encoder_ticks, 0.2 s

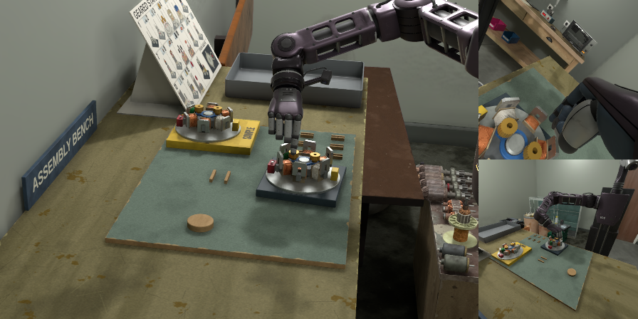R joints 95 63 -114 85 148 -71 -97, 437 -238 104, -7 23 -97, -14 96 24, 0, tips 18 37 68, 14 41 105, 5 37 63, -9 33 55, -19 32 50. Torso joints 673. Base. Camera 245 1136 734, 19 -88 -43, -97 -22 3
3130,2767,751,3010,3737,1243,949,0,18,37,68,14,41,105,5,37,63,-9,33,55,-19,32,50,673,0,0,2048

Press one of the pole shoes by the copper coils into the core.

3088,2822,768,3058,3798,1307,957,0,18,37,68,15,41,105,5,37,63,-9,33,55,-19,32,50,673,0,0,2048
